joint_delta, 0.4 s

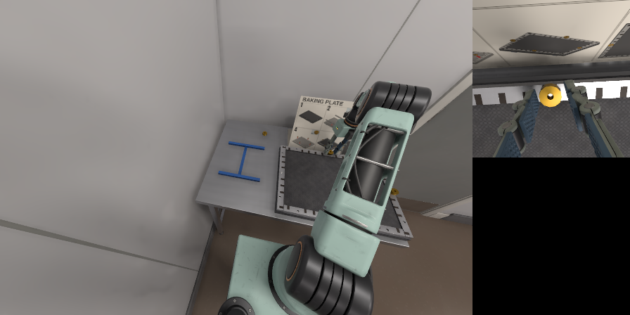R joints 17 59 -7 63 6 59 144, 626 -229 83, -1 0 -100, 20 -98 0, 39. Torso joints 435. Base. Head 12 52. Camera -7 151 714, 60 13 -79, 21 -98 0

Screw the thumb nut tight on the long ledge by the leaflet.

R563497618506386493031500 B500500500
